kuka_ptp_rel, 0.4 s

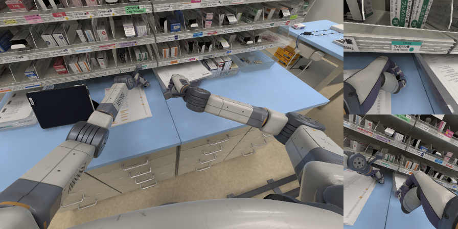R joints 52 40 -67 113 3 -57 86, 617 -69 927, 47 35 -81, 87 -5 49, 0, tips 21 44 80, 17 46 124, 6 43 75, -10 41 66, -22 39 60. L joints 55 0 -27 34 33 -34 43, 816 42 812, 23 -64 -74, -94 -34 0, 1, tips 16 -35 123, 17 -58 124, 7 -44 65, -10 -42 58, -22 -41 53. Torso joints 659. Camera 124 -11 1364, 61 -9 -79, -14 -99 0

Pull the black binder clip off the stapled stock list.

R: PTP_REL {A1 -1.40, A2 14.10, A3 2.39, A4 8.52, A5 4.02, A6 4.68, A7 0.46}
L: PTP_REL {A1 0.07, A2 -0.01, A3 0.01, A4 -0.16, A5 0.12, A6 0.06, A7 -0.12}
L: GRIP(0.0)
L: SET_thumb({thumb_x -0.4, thumb_y 1.6, thumb_z 1.9})
